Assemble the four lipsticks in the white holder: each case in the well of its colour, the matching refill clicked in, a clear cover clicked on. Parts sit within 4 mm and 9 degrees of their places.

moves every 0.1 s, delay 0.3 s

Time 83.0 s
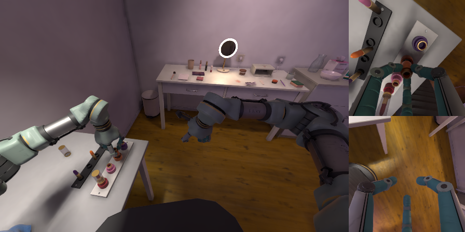C540 R524612348487592538583488555049t500467646i528516646m472517646e601565320 L435631341500600500561500579020t500517645i516491646m484492646e389579288

hold
L501499498
L501501498
L501502498
L501504498
L501504499
L500505499
L500505499
L500505499t500476485i472517479m530517478
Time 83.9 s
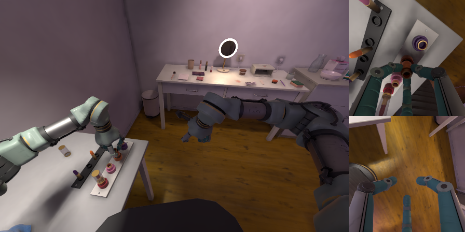C540 R524612348487592538583488555049t500467646i528516646m472517646e601565320 L435632341500600500561500579020t500517645i516491646m484492646e389580288

L500505499
L500505499
L500505499t500475485i469516478m529520477
L500504499i468517477m530521476
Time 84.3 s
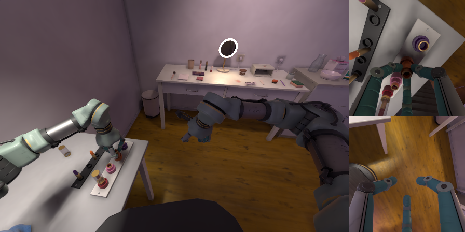C540 R524612348487592538583488555049t500467646i528516646m472517646e601565320 L435634341500600500561500579019t500517645i516491646m485491646e389581287

L500504499
L500505499
L500504498
hold
